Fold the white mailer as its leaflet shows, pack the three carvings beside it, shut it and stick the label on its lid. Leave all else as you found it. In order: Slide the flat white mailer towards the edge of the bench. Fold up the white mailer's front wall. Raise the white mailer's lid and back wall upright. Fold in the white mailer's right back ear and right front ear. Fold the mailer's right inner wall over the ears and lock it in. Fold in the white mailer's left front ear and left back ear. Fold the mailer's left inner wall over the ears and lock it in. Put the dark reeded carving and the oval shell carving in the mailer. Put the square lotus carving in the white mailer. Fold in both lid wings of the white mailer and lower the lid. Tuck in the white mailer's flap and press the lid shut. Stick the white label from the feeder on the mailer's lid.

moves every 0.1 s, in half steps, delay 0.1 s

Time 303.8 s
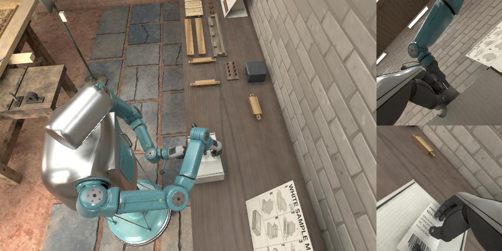C556 R508783393473596497595527513024t515527624i521565625m504566625e470742325 L490782391589545505455589497000t515459624i520448625m504448625e401778453

R497508500i500504501
Ri500505501
L501500502
hold
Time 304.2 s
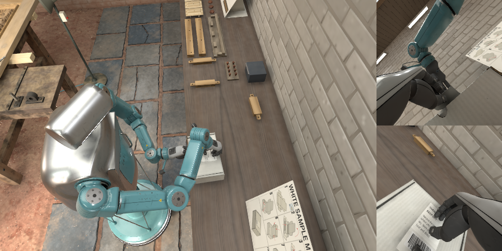C556 R508783393473596497595527513025t515527624i521565625m504568625e470742324 L490782391589545505455589497000t515459624i520448625m504448625e401778453

Ri500506501
hold
Ri501506501
Ri501507501
Lt500496499i500502499m500502499
Rm499500501 Lt501500500i500501500m500501500
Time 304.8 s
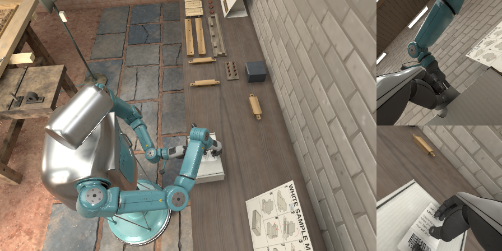C556 R507783393473596497595527513025t515526624i521566625m504568625e470742324 L490782391589545505455589497000t515459624i520448625m504448625e401778453

Ri500507502 Lt500501500i500499500m500499500
Lt500502500i500498500m500498500
Ri500508502 Lt500502500i500497500m500497500
Ri501508502m500501501 Lt500503500i500496500m500497500
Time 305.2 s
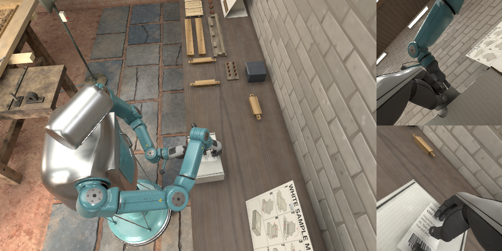C556 R507783393473596497595527513025t515526624i521566625m503567625e470742324 L490782391589545505455589497000t516460624i520447625m504447626e401778453

Lt499508500i500494500m500492500
Rm501501500 Lt499509500i500494501
Ri501509501 Lt499509500
Li501498501
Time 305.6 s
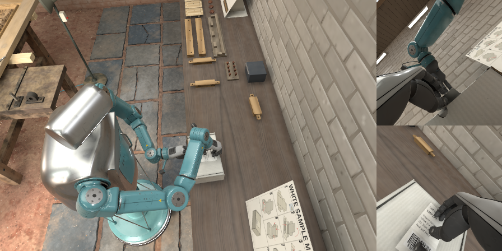C556 R507783393473596497595527513025t515526624i521566625m504567626e470742324 L490782391589545505455589497012t515467624i520441625m504440626e401778453

L501500502t499504500
hold
Ri501510502 Lt499502501
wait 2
Ri500510502 L498498501
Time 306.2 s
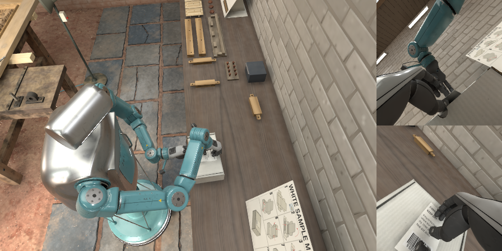C556 R507783393473596497595527513026t515526624i521567625m504568625e470742324 L490782391589545505455589497017t515471624i521439626m504438626e401778453

L493496500t499501501
L487496499
L477496499t499499500
Ri501511502 L472494505
